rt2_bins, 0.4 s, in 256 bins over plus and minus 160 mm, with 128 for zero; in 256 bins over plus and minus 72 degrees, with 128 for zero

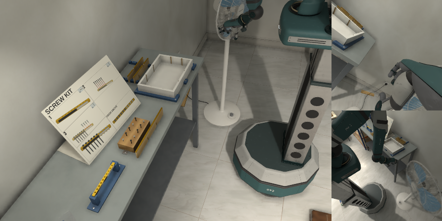R 417 -128 961, 15 -11 -98, 94 -31 17, 32, tips 16 15 108, 16 79 109, 6 43 74. Base. Camera 204 1361 1837, 29 -65 -70, -94 -33 -8

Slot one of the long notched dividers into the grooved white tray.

0 128 128 95 128 128 128 171 128 128 128 128 128 128 128 128 128 128 128 128
